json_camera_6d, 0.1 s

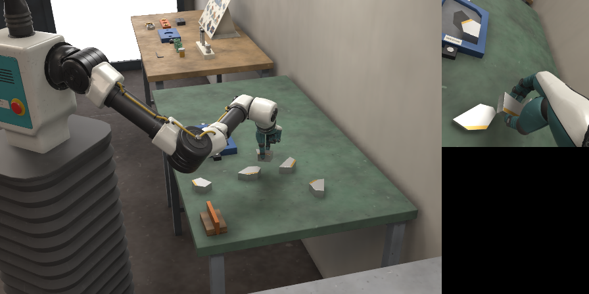R 144 16 1697, 3 88 47, 24 -46 85, 27, tips 15 25 124, 24 68 125, 7 67 126, -10 42 56, -22 42 51. Base. Camera 918, -3 -88 -48
{"arm": {"position": [0.144, 0.016, 1.697], "rotation": [-0.971, -0.086, 0.222, 0.236, -0.464, 0.854], "gripper": 0.027, "thumb": [0.015, 0.025, 0.124], "index": [0.024, 0.068, 0.125], "middle": [0.007, 0.067, 0.126], "ring": [-0.010, 0.042, 0.056], "little": [-0.022, 0.042, 0.051]}, "base": [0.000, 0.000, 0.000]}

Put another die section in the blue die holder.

{"arm": {"position": [0.110, -0.011, 1.746], "rotation": [-0.893, -0.188, 0.408, 0.448, -0.443, 0.776], "gripper": 0.013, "thumb": [0.017, 0.046, 0.118], "index": [0.022, 0.057, 0.123], "middle": [0.006, 0.056, 0.122], "ring": [-0.010, 0.042, 0.056], "little": [-0.021, 0.041, 0.052]}, "base": [0.000, 0.000, 0.001]}
